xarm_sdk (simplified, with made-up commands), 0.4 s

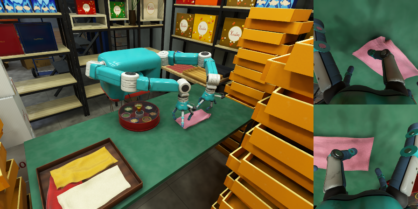R 534 71 49, 10 5 -99, -70 -71 -11, 66, tips 0 -35 123, 96 0 108, 0 44 123, -97 0 107. L 523 294 44, -6 1 -100, 100 -8 -6, 58, tips 0 15 123, 96 0 108, 0 -56 123, -97 0 108. Base. Camera 1097 -560 648, -68 52 -52, 59 81 4
right.set_servo_cartesian([534.3, 71.3, 48.8, -173.9, -2.2, -44.6])
right.set_gripper_position(442)
right.move_thumb(0.0, -34.6, 123.2)
right.move_index(96.5, 0.0, 107.9)
right.move_middle(0.0, 44.4, 123.2)
right.move_ring(-97.3, 0.0, 107.5)
left.set_servo_cartesian([522.8, 294.2, 43.6, -176.7, -0.2, 85.6])
left.set_gripper_position(390)
left.move_thumb(0.0, 15.1, 122.9)
left.move_index(96.1, 0.0, 107.9)
left.move_middle(0.0, -56.2, 123.0)
left.move_ring(-96.6, 0.0, 107.5)
base.move(0.0, 0.0, 0.0)

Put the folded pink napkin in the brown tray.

right.set_servo_cartesian([529.5, 73.4, 48.8, -174.9, -3.9, -32.4])
right.set_gripper_position(338)
right.move_thumb(0.0, -33.0, 123.0)
right.move_index(96.7, 0.0, 108.8)
right.move_middle(0.0, 36.9, 123.0)
right.move_ring(-95.9, 0.0, 108.0)
left.set_servo_cartesian([522.8, 294.3, 43.5, -176.7, -0.2, 85.6])
left.move_thumb(0.0, 15.3, 123.0)
left.move_index(96.7, 0.0, 107.3)
left.move_middle(0.0, -56.4, 123.0)
left.move_ring(-97.2, 0.0, 107.2)
base.move(0.2, 0.0, 0.0)
